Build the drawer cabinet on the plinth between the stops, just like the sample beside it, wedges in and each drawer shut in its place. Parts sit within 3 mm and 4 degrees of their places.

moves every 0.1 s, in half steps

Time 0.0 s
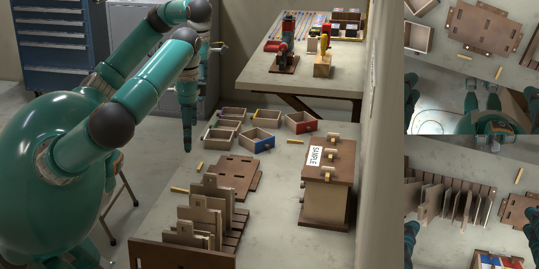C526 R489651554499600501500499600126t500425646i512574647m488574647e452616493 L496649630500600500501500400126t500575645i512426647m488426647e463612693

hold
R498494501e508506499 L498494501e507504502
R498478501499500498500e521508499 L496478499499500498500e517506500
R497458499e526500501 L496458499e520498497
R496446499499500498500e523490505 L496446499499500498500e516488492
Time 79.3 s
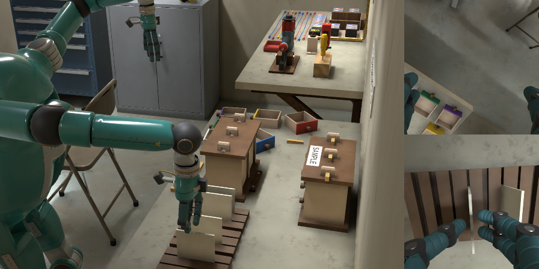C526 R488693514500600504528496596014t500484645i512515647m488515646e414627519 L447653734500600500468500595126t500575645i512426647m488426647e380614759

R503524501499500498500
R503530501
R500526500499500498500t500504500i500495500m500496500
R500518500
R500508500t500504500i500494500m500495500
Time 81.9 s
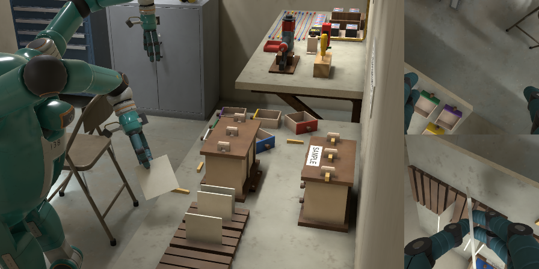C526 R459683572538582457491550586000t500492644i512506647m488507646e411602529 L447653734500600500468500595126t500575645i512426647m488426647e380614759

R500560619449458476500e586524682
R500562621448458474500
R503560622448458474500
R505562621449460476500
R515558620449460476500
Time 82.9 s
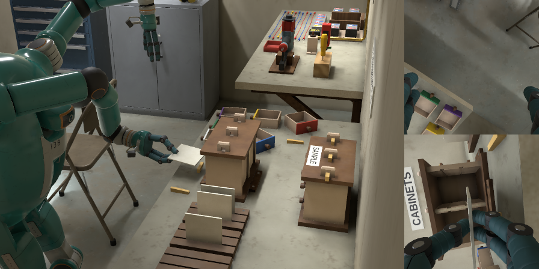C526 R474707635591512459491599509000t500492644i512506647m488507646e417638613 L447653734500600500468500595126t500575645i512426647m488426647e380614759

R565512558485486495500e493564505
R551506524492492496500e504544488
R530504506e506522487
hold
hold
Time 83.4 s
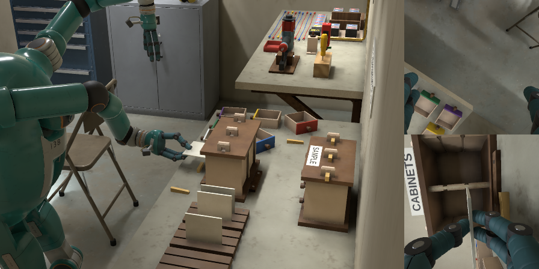C526 R483708640593508463493600504000t500492644i512506647m488507646e417648613 L447653734500600500468500595126t500575645i512426647m488426647e380614759

R501502497
hold
hold
R500500500498500501500
R502502499
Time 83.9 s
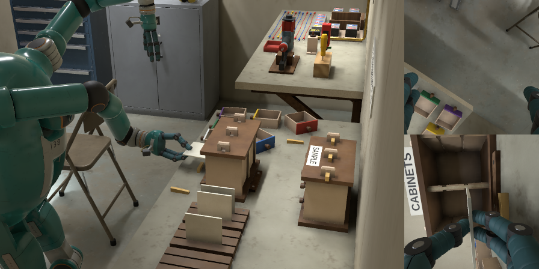C526 R483709640593508463493600503000t500492644i512506647m488507646e417648612 L447653734500600500468500595126t500575645i512426647m488426647e380614759

hold
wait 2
R500498500502500499500
R504498501
R511496500502500499500e506506492
R513498500502500499500e508510487
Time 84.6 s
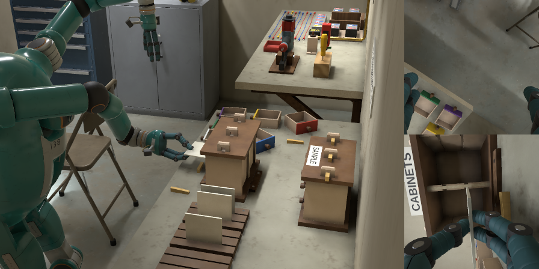C526 R485708640593508463493600504000t500492644i512506647m488507646e417649612 L447653734500600500468500595126t500575645i512426647m488426647e380614759

R510500499e506510487
R509500501e504510492
R508498504e502510493
R507502502500498500500e505510490
R509498497499496498500e506504487
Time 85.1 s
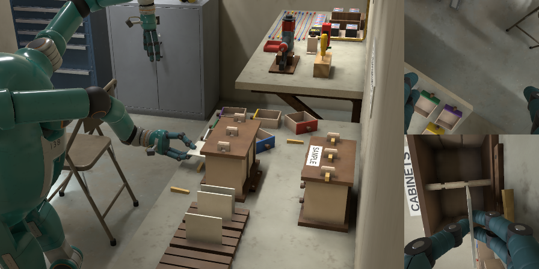C526 R487708640593508464493600504000t500492644i512506646m488507646e419652609 L447653734500600500468500595126t500575645i512426647m488426647e380614759

R508502493500494500500e510500486
R507500491500494500500
R505500490500492500500
hold
hold
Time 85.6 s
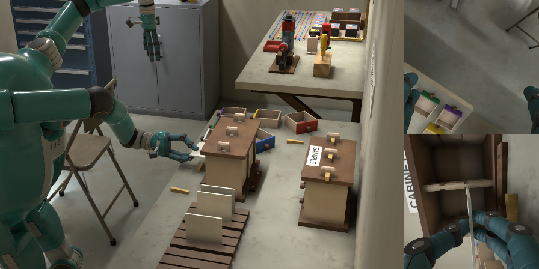C526 R489708638595508469493600504000t500492644i512506646m488507646e421650605 L447653734500600500468500595126t500575645i512426647m488426647e380614759

hold
R500500500
hold
hold
R498498501
hold
R500500500
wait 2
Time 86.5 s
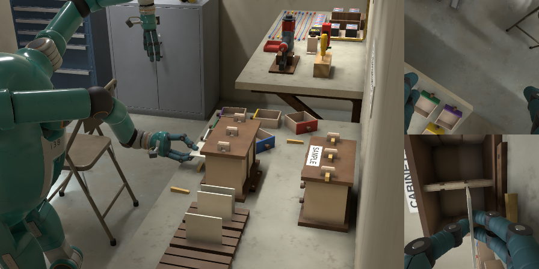C526 R489708638595508469493600504000t500492644i512506646m488507646e421650605 L447653734500600500468500595126t500575645i512426647m488426647e380614759

R515500495500498500500
R533500486500494500500
R546500480
R551500482500496500500
R552500486e509518478
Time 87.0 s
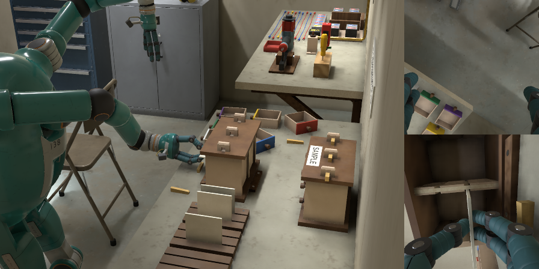C526 R498708635596507472493600504000t500492644i512506646m488507646e423651602 L447653734500600500468500595126t500575645i512426647m488426647e380614759

R552500484e507522478
R548500485
R543498489
R525500493
hold
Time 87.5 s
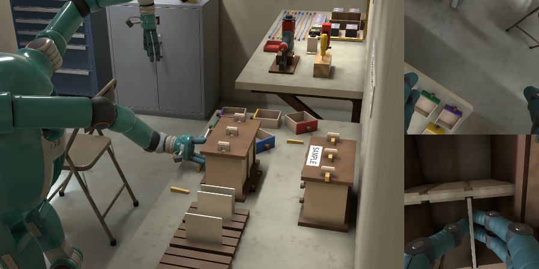C526 R509708631596507472493600503000t500492644i512506646m488507646e423655599 L447653734500600500468500595126t500575645i512426647m488426647e380614759

hold
hold
hold
R501500502501500504500t500516492i500486493m500487494
R501500502502500506500t500503499i500497499m500498499
R500498500502500506500t500499500i500501500m500501500
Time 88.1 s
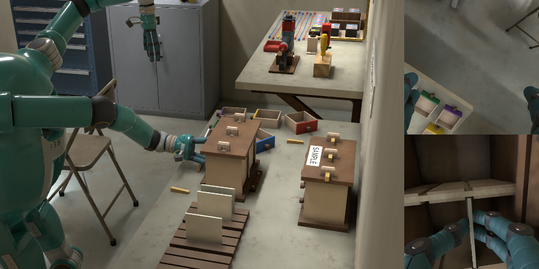C526 R509708631596510472491600504000t500491645i512507647m488508646e424654598 L447653734500600500468500595126t500575645i512426647m488426647e380614759

R500498500502500506500t500498500i500502500m500502500
R502500499501500504500t500497500i500503500m500503500
R500500500501500502500t500496499i500503499m500503499
R494500502t500497500
R487500505t500499500i500503500m500502500
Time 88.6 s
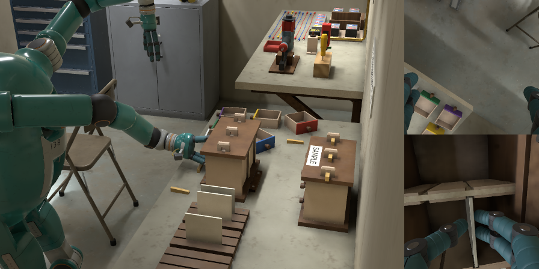C526 R509708631595513472488599505007t500487645i512511646m488511646e424653598 L447653734500600500468500595126t500575645i512426647m488426647e380614759

R477500506i500503500
R471500508t500499501m500502501
R469498509
R473494507
R486496503
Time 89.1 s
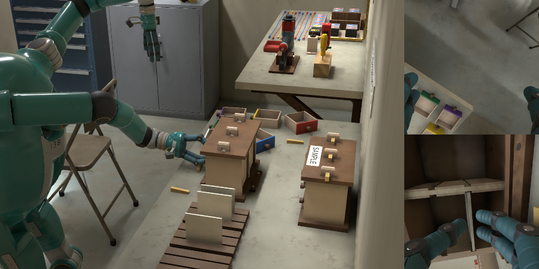C526 R502708634595513472488599505011t500485646i512514646m488513647e425650598 L447653734500600500468500595126t500575645i512426647m488426647e380614759

R496500499
hold
hold
R506490511
R509480520
